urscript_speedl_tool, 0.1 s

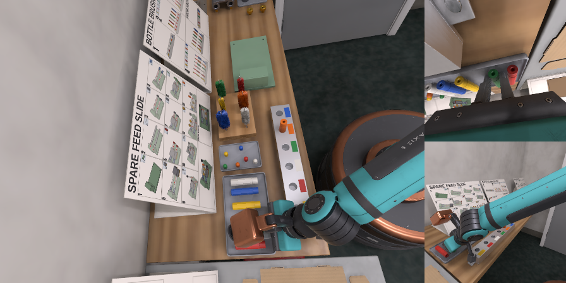R -5 709 73, -64 77 -2, 3 0 -100, 19. Camera 731, -16 89 44, 98 18 0

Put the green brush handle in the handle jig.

speedl(in_tool([-0.064, -0.001, -0.077, 0.00, 0.00, 0.00]), a=5)
rq_move(255)
